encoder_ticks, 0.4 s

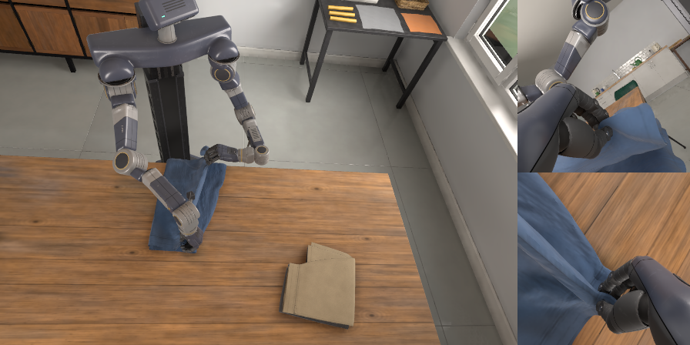R joints 7 72 -57 31 54 -90 -45, 614 -171 830, -27 -52 -81, 36 72 -59, 0, tips 14 46 121, 21 58 125, 3 57 125, -12 52 122, -28 53 109. L joints 62 24 -72 87 108 -105 -87, 301 59 859, -31 -67 -67, 28 61 -74, 0, tips 17 -48 121, 21 -60 126, 5 -55 125, -13 -51 121, -28 -52 109. Torso joints 531. Base. Camera 1160 -271 2044, -48 34 -81, 44 89 12
2129,2873,1403,2402,2658,1025,1538,0,14,46,121,21,58,125,3,57,125,-12,52,122,-28,53,109,2758,2316,1227,3040,3279,854,1058,0,17,-48,121,21,-60,126,5,-55,125,-13,-51,121,-28,-52,109,531,0,0,2048

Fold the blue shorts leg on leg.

2109,2873,1401,2368,2652,1040,1541,0,21,78,101,20,33,113,4,45,119,-12,52,122,-28,53,109,2761,2345,1206,2984,3305,848,1009,0,21,-79,101,20,-32,113,5,-44,119,-13,-51,122,-28,-52,109,531,0,0,2048
